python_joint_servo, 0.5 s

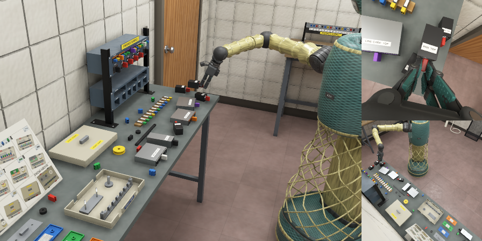R joints 151 92 27 116 -113 -81 66, 614 -635 978, 28 -25 -93, -63 -77 1, 11. Torso joints 671. Base. Camera 1630 1303 1851, -36 -81 -46, -92 39 4
arm.servo_j([2.643, 1.603, 0.471, 2.027, -1.973, -1.412, 1.157])
arm.gripper.move(0.011)
torso.move(0.671)
base.move(0.000, 0.000, 0.000)

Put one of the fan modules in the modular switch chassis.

arm.servo_j([2.468, 1.249, 0.516, 1.963, -1.803, -1.214, 1.351])
arm.gripper.move(0.000)
